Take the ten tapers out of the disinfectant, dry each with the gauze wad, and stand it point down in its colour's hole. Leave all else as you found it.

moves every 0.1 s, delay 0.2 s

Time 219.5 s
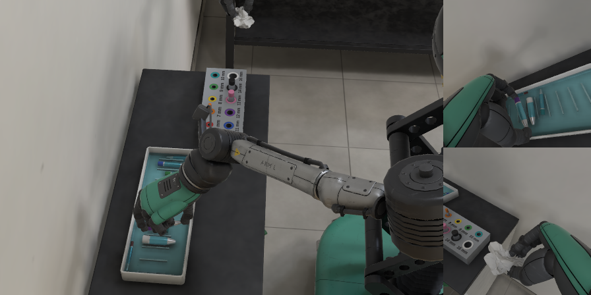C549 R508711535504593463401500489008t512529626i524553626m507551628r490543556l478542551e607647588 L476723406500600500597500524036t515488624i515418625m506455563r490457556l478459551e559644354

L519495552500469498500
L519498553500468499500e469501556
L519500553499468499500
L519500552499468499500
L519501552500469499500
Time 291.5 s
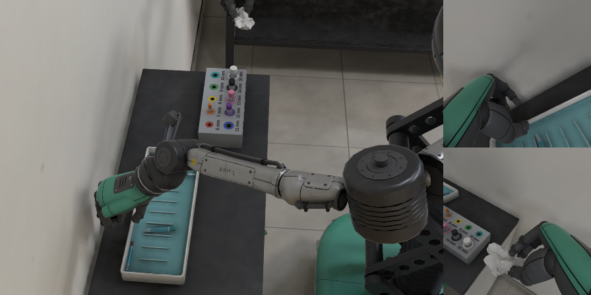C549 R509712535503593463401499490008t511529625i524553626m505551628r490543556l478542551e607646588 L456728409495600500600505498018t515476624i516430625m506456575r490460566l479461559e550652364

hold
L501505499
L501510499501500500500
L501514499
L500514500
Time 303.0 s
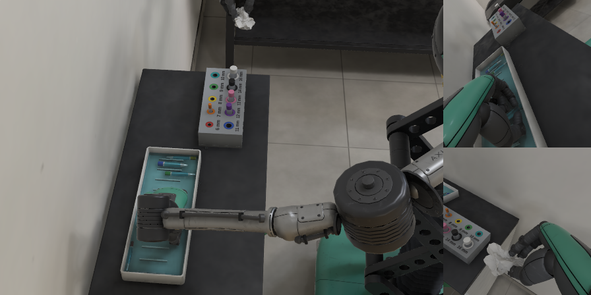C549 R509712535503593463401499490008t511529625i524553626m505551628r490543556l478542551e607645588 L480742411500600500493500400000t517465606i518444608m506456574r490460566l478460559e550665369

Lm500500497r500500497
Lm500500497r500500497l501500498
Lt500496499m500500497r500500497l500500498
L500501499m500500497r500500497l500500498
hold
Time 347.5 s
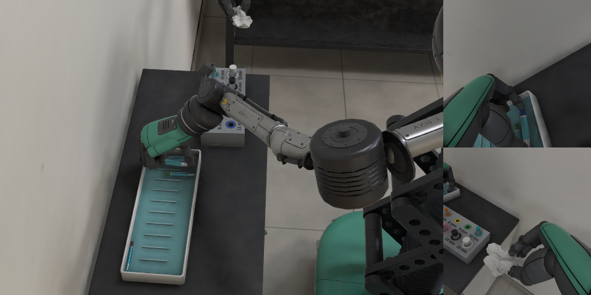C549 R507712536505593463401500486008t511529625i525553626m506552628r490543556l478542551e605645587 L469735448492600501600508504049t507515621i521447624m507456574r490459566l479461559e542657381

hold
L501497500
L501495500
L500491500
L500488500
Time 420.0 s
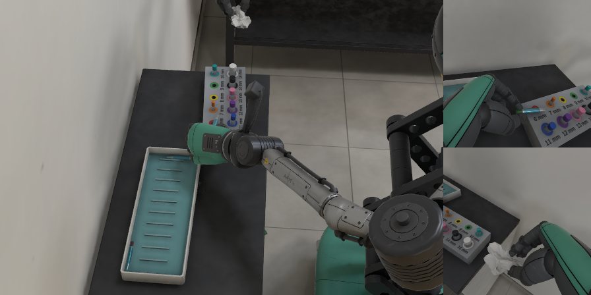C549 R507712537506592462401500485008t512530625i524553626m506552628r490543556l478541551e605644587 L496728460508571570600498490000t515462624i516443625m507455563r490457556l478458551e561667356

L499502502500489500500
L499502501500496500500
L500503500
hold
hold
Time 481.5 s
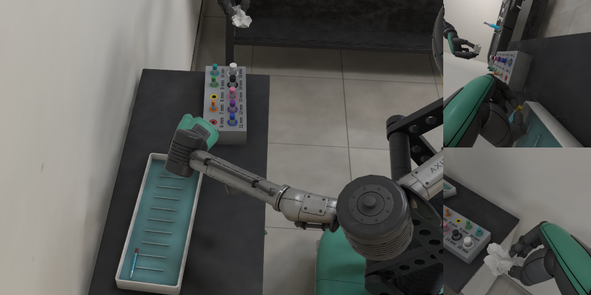C549 R507712537505593463401500484008t511530625i524553626m505551628r490543556l478542551e605644587 L485734451467589530448509415000t518465606i519447608m507456563r490457556l478459551e552674371

L500492500
L500489500500501500500
L501487501500503500500
L504486502499508501500
L506487505499515502500e492492508
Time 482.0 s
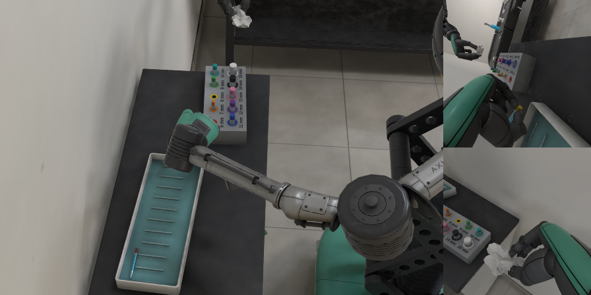C549 R507712537505593463401500484008t511530625i524553626m505551628r490543556l478542551e605644587 L485730451467589531447509416000t518465606i519447608m507456563r490457556l478459551e552673370

L508488508498522503500
L510490510498526504500
L511492510498529505500
L511494510499530505500
L511496511499530505500
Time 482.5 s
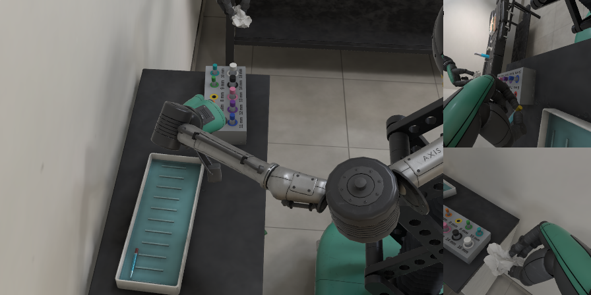C549 R507712537506593463401500484008t511530625i524553626m505551628r490543556l478542551e605644587 L489724454474589538421504438000t518465606i519447608m507456563r490457556l478459551e548670375

L511498511499530505500e488493527
L511500511500530505500e489493528
L511501511501529505500e491494527
L511502510501528505500
L510502509501526504500
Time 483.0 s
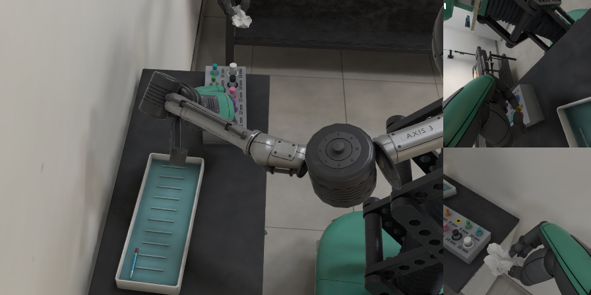C549 R507712537506593463401500484008t511530625i524553626m505551628r490543556l478542551e605644587 L495723460490587548401495488000t518465606i519447608m507456563r490457556l478459551e542668388

L507502507501520503500
L504501505501513502500
L502501502500506501500t502495497i501505497m500499499
hold
hold
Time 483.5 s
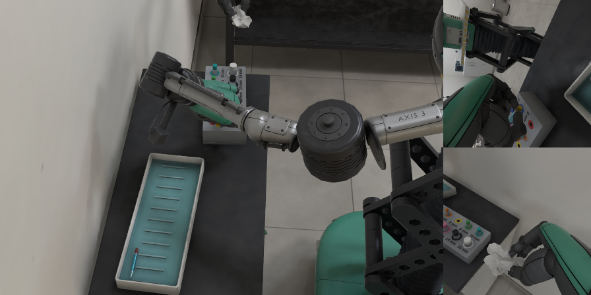C549 R507712537506593463401500484008t511530625i524553626m505551628r490543556l478542551e605644587 L500724464503586551403489523000t518465606i519447608m507456563r490457556l478459551e540666399

hold
L500504502496504502500
L499509503493507504500
L499511504493506504500
L499512502496504503500
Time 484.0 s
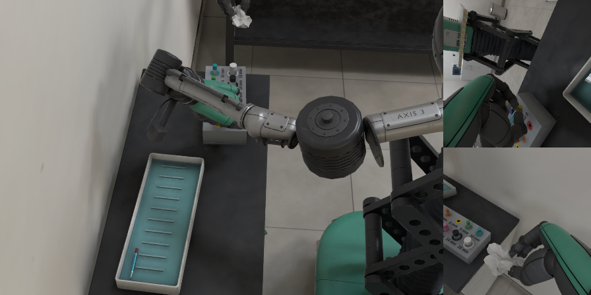C549 R507712537505593463401500484008t511530625i524553626m505551628r490543556l478542551e605644587 L500725464503588548405488528000t519465606i519447608m507455563r490457556l478459551e539666401

L500511500498502501500
L501510499
L500506499
L500504500
hold
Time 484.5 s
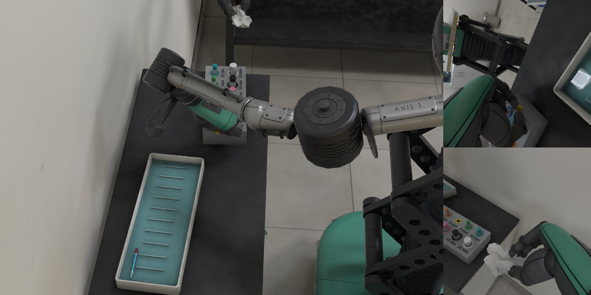C549 R507712537505593463401500484008t511530625i524553626m505551628r490543556l478542551e605644587 L499731464503590543406487533000t519465606i519447608m507455563r490457556l478459551e539667406

L500501500
hold
hold
L501500500
hold
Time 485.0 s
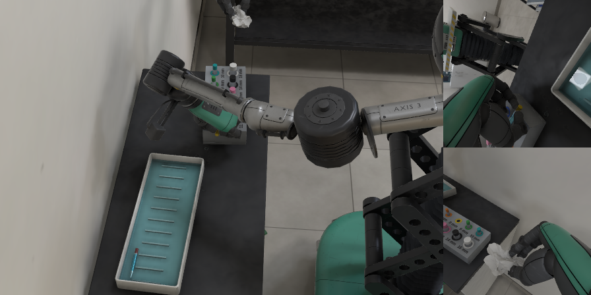C549 R507712537505593463401500484008t511530625i524553626m505551628r490543556l478542551e605644587 L499732465503590543406487533000t519465606i519447608m507455563r490457556l478459551e540667407

hold
R499499492501500500500 Lt500496498i501504498
R498499483503500501500 Lt500499499i500501499
R496500469506501501500 L500498500t500501500i500499500
R495500458507501501500 L500497500i500499500
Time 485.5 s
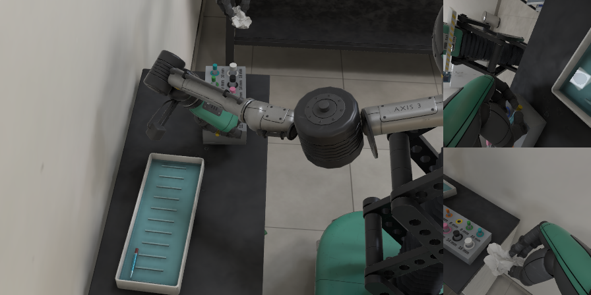C549 R507712535505593464401500484008t511530625i524553626m505551628r490543556l478542551e604644587 L499732465503590543406487533000t519465606i519447608m507455563r490457556l478459551e540668406

R494499449509501501500 L500492500t500503500i500499500
R494499446509502501500 L500488499t500503500i499498499
R494499445509502502500e458487476 L500481499500499500500t500506500i499493499m500501502r500501501l500501501
R494500446510502502500 L500478499499496500500t499505501i499491500m500501505r500502504l500501504
R493501446510502501500 L501480497496486500500t499502500m500501506r500501504l500501503e499491481
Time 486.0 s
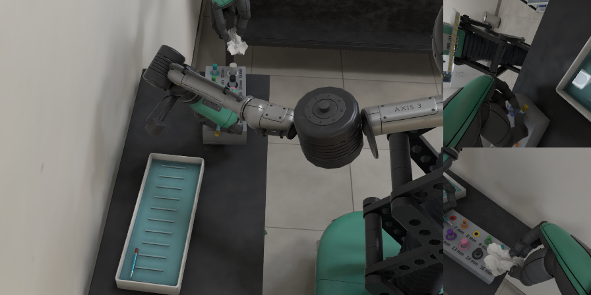C549 R504712513503597478401500487008t511530625i524553626m505551628r490543556l478542551e591640581 L499728465503590543406487533004t519469606i519444608m507455563r490457556l478459551e539667406

R493504446509502501500 L502485495494475500500t499499500m500500506l501501506e501493472
R494505448509502501500 L503489492492467498500m500500506r500501505l501501504e503496468
R495506453508501501500 L503492492491463497500i500499500m500501505r500501505l501501504
R496505464506501501500 L502493492491461496500l500500502
R497503477504501501500 L501493493492460495500r500500502
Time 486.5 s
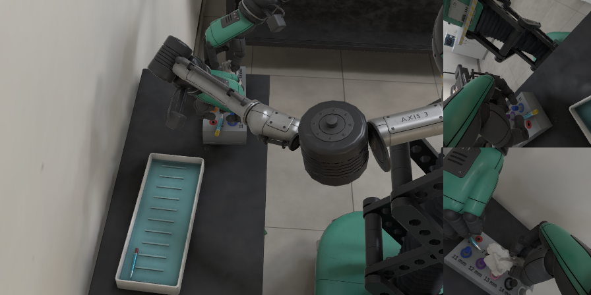C549 R501714486501600495401500490008t511530625i524553626m505551628r490543556l478542551e569635563 L499720462489594532401489497010t518471606i518436608m507456572r490460563l479461558e539663395

R499501489 L501493492493460493500e507496474
L501493492493461492500
R500500500500500500500 L500493492494461491500
L500494492495461491500
L500494491497460490500
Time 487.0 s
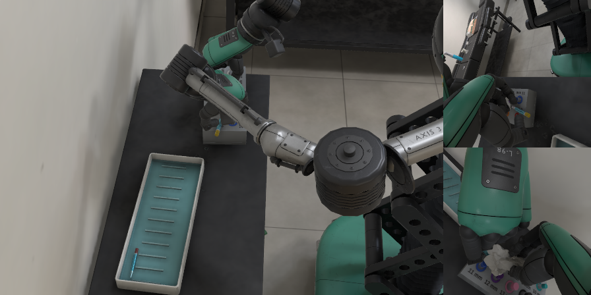C549 R500715478500600500400500491008t511530625i524553626m505551628r490543556l478542551e561636552 L500717457484598508425493434010t518471606i518435608m507457574r490460566l478461559e543662381

L500494491498460490500e511495476
R501499500 L499494490500461490500e512492475
L499494490501461490500
L499496489502461488500
L499497489503462487500
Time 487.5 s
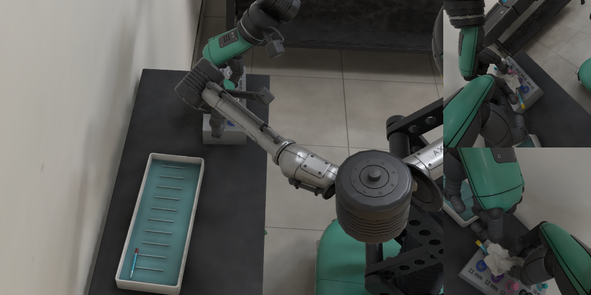C549 R500716478500600500400500491008t511530625i524553626m505551628r490543556l478542551e561636552 L500714452500600498486498401010t518471606i518435608m507457574r490460566l478461559e548660369

L499501490504462486500
L499504490506463486500e515496482
L499506489508463486500
L499506488510464487500
L501507488511464488500
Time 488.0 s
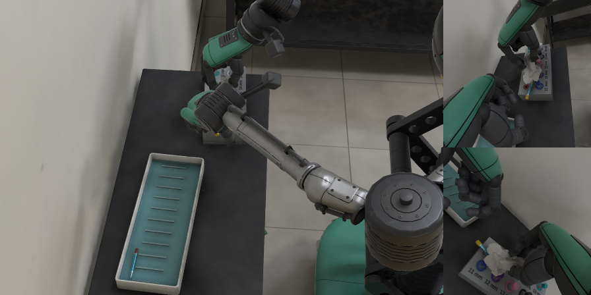C549 R500716478500600500400500491008t511530625i524553626m505551628r490543556l478542551e561636552 L500714447521597513551501414010t518471606i518435608m507457574r490460566l478461559e556658358

L501506488513463489500
L502506488514463491500
L503507489515464493500e526505482
L504506490515466496500e526514486
L504507491514468497500e526520489
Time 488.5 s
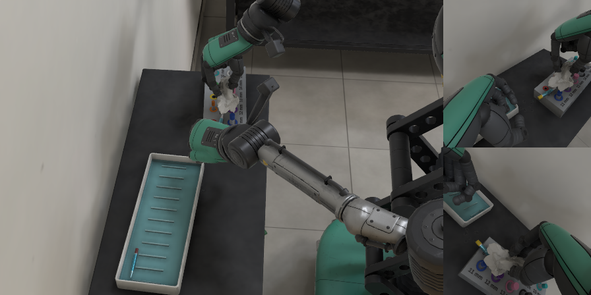C549 R500716478500600500400500491008t511530625i524553626m505551628r490543556l478542551e561636552 L500717443519586548593501463010t518471606i518435608m507457574r490460566l478461559e567658348

L503506491512472499500
L502504493511476500500
L501503496507484501500
L500501499504492501500
hold
